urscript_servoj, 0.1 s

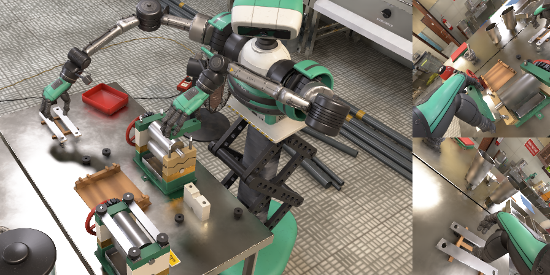R joints 111 56 -116 75 85 -43 25, 653 -379 78, 0 -1 -100, 100 -2 0, 36, tips 15 21 124, 23 72 125, 6 72 125, -10 41 63, -21 39 57. L joints 132 50 -99 124 84 -77 69, 444 89 255, 0 -1 -100, -99 14 0, 91, tips 14 9 124, 20 -83 127, 4 -112 123, -13 -111 120, -28 -95 107. Torso joints 239. Base. Camera 1174 1072 1183, -50 -60 -62, -80 60 7
servoj([1.9387, 0.9801, -2.0274, 1.3109, 1.4881, -0.7551, 0.4417]) # right
rq_move(160) # right
set_thumb([0.015, 0.021, 0.124]) # right
set_index([0.023, 0.072, 0.125]) # right
set_middle([0.006, 0.072, 0.125]) # right
set_ring([-0.010, 0.041, 0.063]) # right
set_little([-0.021, 0.039, 0.057]) # right
servoj([2.2962, 0.8752, -1.7195, 2.1713, 1.4685, -1.3484, 1.1969]) # left
rq_move(12) # left
set_thumb([0.014, 0.009, 0.124]) # left
set_index([0.020, -0.083, 0.127]) # left
set_middle([0.004, -0.112, 0.123]) # left
set_ring([-0.013, -0.111, 0.120]) # left
set_little([-0.028, -0.095, 0.107]) # left
set_torso([0.239])
set_base([0.000, 0.000, 0.0000])

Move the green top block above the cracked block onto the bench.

servoj([2.0361, 1.0346, -2.0124, 1.4952, 1.4143, -0.8647, 0.5550]) # right
rq_move(158) # right
set_thumb([0.014, 0.021, 0.124]) # right
set_index([0.023, 0.071, 0.125]) # right
set_middle([0.006, 0.071, 0.125]) # right
set_ring([-0.010, 0.040, 0.066]) # right
set_little([-0.021, 0.039, 0.058]) # right
servoj([2.2727, 1.0266, -1.7251, 2.1699, 1.4610, -1.3350, 1.0443]) # left
rq_move(51) # left
set_thumb([0.010, -0.019, 0.127]) # left
set_index([0.020, -0.082, 0.127]) # left
set_middle([0.005, -0.089, 0.126]) # left
set_ring([-0.012, -0.102, 0.122]) # left
set_torso([0.240])
set_base([0.000, 0.000, -0.0001])
